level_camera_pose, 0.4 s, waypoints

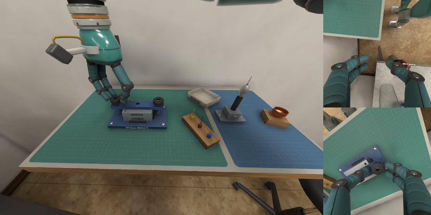R -122 162 240, -1 100 -2, -88 0 48, 34, tips 0 -26 145, 12 25 147, -12 25 147. L -338 109 103, 0 100 0, 2 0 -100, 38, tips 0 28 145, 12 -27 147, -12 -27 147. Base. Head 0 40. Camera 240, 0 64 76, 100 0 0
R469540310499600498412500548034t500500500i500500500m500500500 L416527276500600500502500400038t500500500i500500500m500500500 B500500500 E500500

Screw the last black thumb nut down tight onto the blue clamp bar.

R469540310499600498410499457034
